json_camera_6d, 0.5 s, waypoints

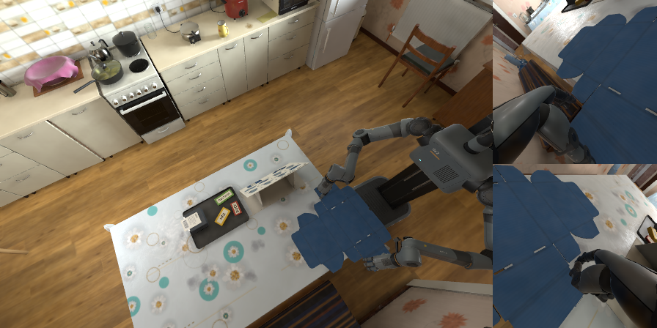R 514 167 1378, 31 19 93, -64 76 6, 0, tips 35 77 95, 30 110 121, 6 40 65, -13 38 60. L 730 538 1192, 27 38 88, 93 -34 -14, 96, tips 17 13 122, 29 -106 123, 6 -107 125, -18 -107 121. Base. Camera 1403, -7 -44 -89
{"right": {"position": [0.514, 0.167, 1.378], "rotation": [0.697, 0.620, -0.360, -0.644, 0.762, 0.065], "gripper": 0.000, "thumb": [0.035, 0.077, 0.095], "index": [0.030, 0.110, 0.121], "middle": [0.006, 0.040, 0.065], "ring": [-0.013, 0.038, 0.060]}, "left": {"position": [0.730, 0.538, 1.192], "rotation": [-0.245, -0.861, 0.446, 0.931, -0.337, -0.138], "gripper": 0.096, "thumb": [0.017, 0.013, 0.122], "index": [0.029, -0.106, 0.123], "middle": [0.006, -0.107, 0.125], "ring": [-0.018, -0.107, 0.121]}, "base": [0.000, 0.000, 0.000]}

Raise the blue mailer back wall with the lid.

{"right": {"position": [0.514, 0.167, 1.378], "rotation": [0.697, 0.620, -0.360, -0.644, 0.762, 0.065], "gripper": 0.094, "thumb": [0.017, -0.012, 0.123], "index": [0.029, 0.106, 0.123], "middle": [0.006, 0.100, 0.125], "ring": [-0.017, 0.100, 0.122]}, "left": {"position": [0.730, 0.538, 1.192], "rotation": [-0.245, -0.861, 0.446, 0.931, -0.337, -0.138], "gripper": 0.096, "thumb": [0.017, 0.013, 0.122], "index": [0.029, -0.106, 0.123], "middle": [0.006, -0.107, 0.125], "ring": [-0.018, -0.107, 0.121]}, "base": [0.000, 0.000, 0.001]}
